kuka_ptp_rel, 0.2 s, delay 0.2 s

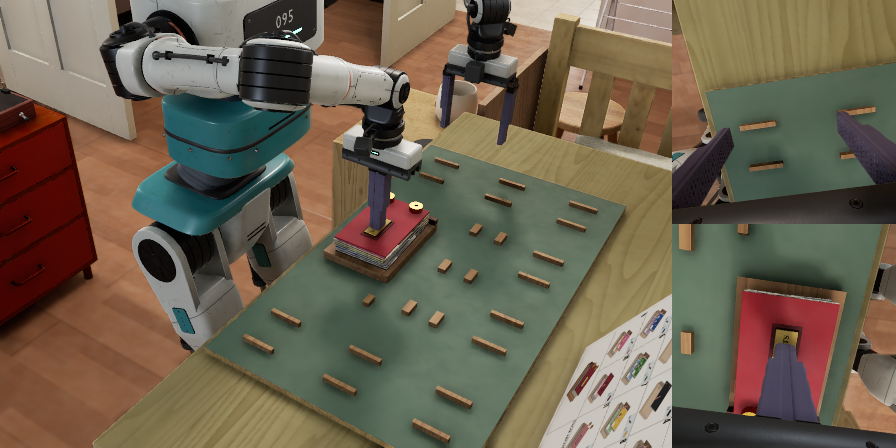R joints 106 12 -115 110 -82 65 4, 353 -15 76, 0 0 -100, -100 2 0, 0. L joints 92 76 -96 120 -91 87 -46, 374 343 106, 0 0 -100, 100 -1 0, 117. Torso joints 378. Base. Camera 863 -969 844, -43 69 -58, 84 54 1

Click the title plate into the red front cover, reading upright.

R: PTP_REL {A1 -0.66, A2 -0.27, A3 -0.47, A4 -0.39, A5 -0.63, A6 -0.41, A7 0.07}
L: PTP_REL {A1 0.01, A2 -0.06, A3 0.01, A4 -0.14, A5 0.06, A6 0.02, A7 -0.09}
